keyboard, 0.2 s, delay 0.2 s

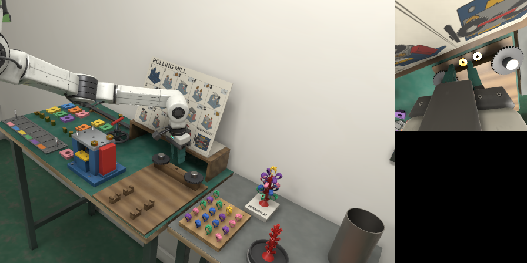R 2 665 1049, 10 99 10, 65 1 -76, 30. Base. Camera 741, 6 46 89, 99 -12 0

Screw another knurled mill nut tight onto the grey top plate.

> f2
